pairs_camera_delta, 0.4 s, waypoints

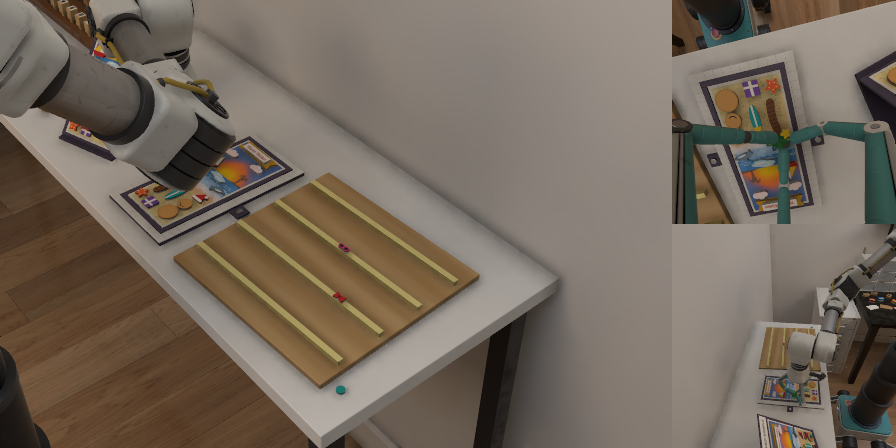R -243 -77 1500, -1 76 65, 6 -65 76, 18, tips 0 -15 167, 13 8 167, -13 7 168. Base. Camera 925, 0 -76 -65

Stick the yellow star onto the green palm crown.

position x=-4 y=+13 z=+12 rotation rx=-0.2 ry=+4.4 rz=+1.8 grip=+1 thumb thumb_x=+0 thumb_y=+0 thumb_z=+0 index index_x=+0 index_y=+0 index_z=+0 middle middle_x=+0 middle_y=+0 middle_z=+0 | base forward=+0 left=+0 turn_left=+0.0
